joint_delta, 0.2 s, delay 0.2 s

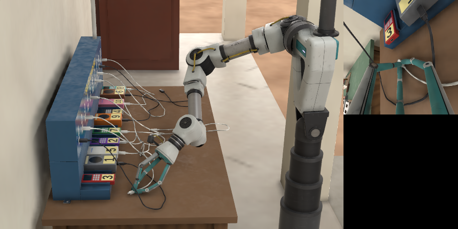R joints 72 18 -117 93 0 -46 -81, 656 150 15, 69 41 -60, -52 -31 -80, 2, tips 0 -2 197, 10 2 199, -9 2 199. Torso joints 381. Base. Camera 664 1859 1052, -7 -91 -40, -100 8 0

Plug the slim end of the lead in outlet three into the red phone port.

R496448532520567317540513t500510496i477491490m523490490 B500500500
